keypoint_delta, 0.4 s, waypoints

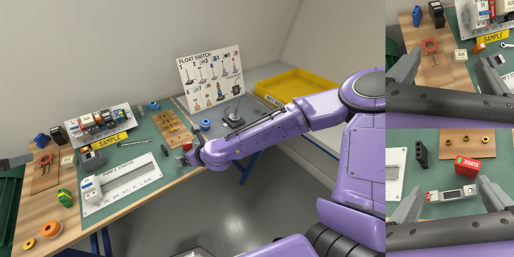R -21 526 365, -45 72 53, 76 0 65, 94. L -563 407 262, -6 64 76, 100 0 8, 94. Base. Camera 586, 0 72 69, 100 0 0

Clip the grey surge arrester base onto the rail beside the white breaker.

R500528500499499499499500500 L500500499500500501500500501 B500500500
